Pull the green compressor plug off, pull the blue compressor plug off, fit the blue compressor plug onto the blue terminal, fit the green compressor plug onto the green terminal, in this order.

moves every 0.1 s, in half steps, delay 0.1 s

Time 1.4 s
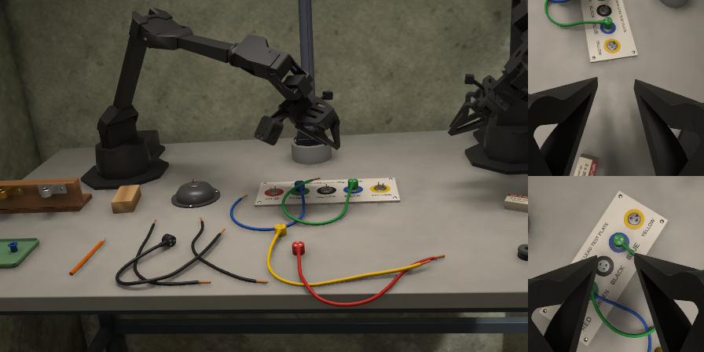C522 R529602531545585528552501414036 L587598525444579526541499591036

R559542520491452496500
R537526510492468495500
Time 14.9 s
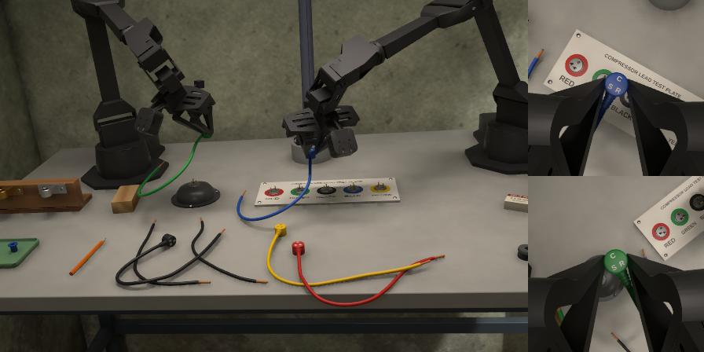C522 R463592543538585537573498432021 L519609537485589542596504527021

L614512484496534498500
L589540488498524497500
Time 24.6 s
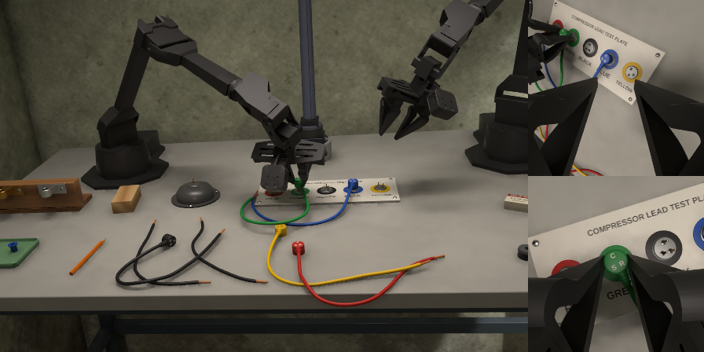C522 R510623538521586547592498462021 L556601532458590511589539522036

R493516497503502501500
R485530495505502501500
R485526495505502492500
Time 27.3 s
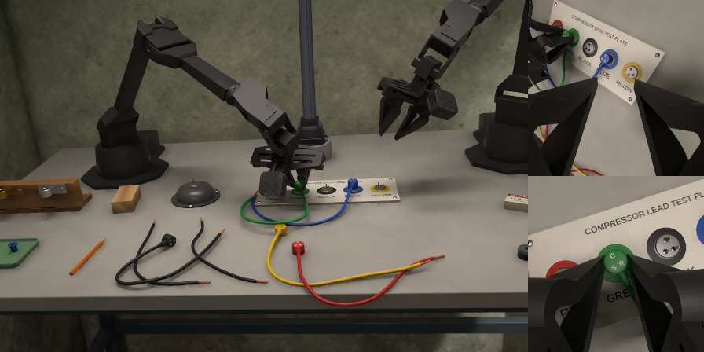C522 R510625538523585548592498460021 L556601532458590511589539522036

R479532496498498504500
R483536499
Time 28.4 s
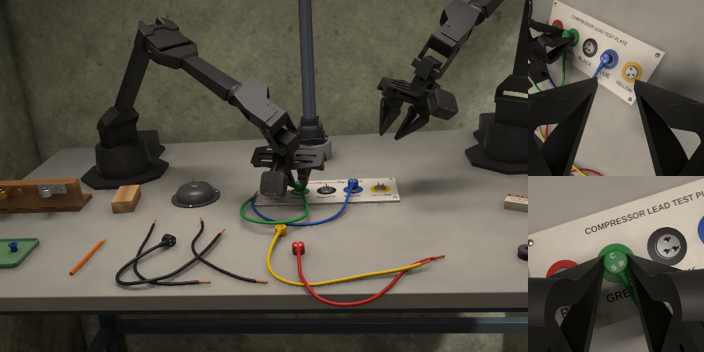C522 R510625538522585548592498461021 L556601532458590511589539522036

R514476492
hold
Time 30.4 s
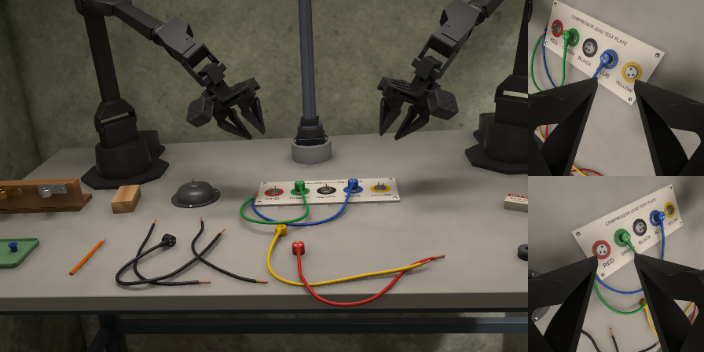C522 R488594540553585507574458448036 L556601532458590511589539522036

hold
hold
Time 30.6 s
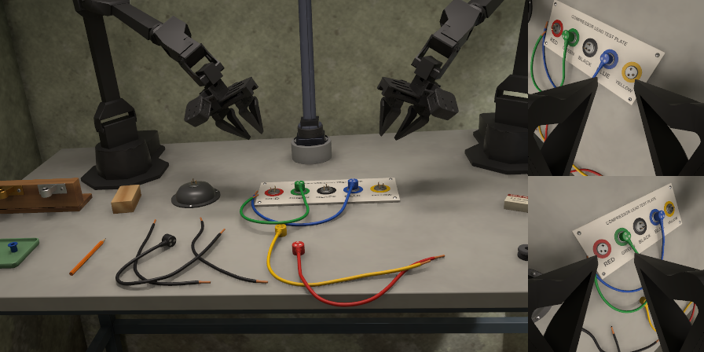C522 R488594540553584506574457448036 L556601532458590511589539522036

hold
hold
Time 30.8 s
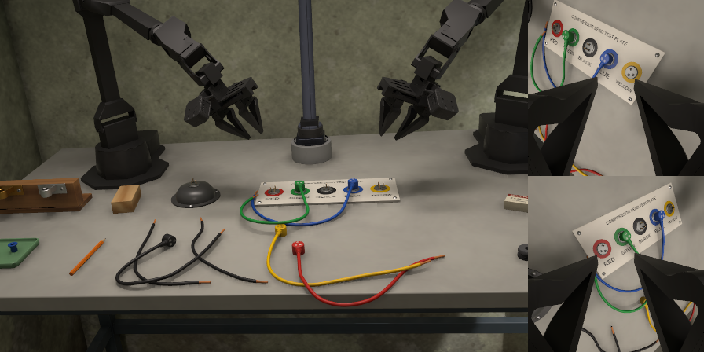C522 R488594540553584506574457448036 L556601532458590511589539522036

hold
hold
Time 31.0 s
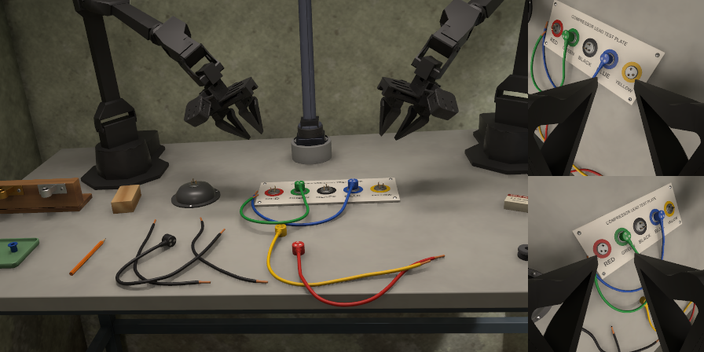C522 R488594540553584506574457448036 L556601532458590511589539522036

hold
hold
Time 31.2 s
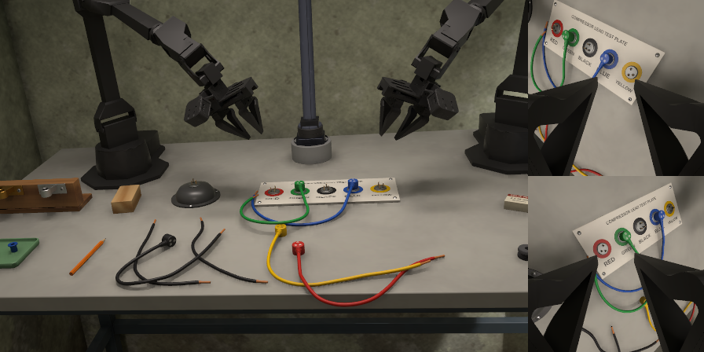C522 R488594540553584506574457448036 L556601532458590511589539522036

done
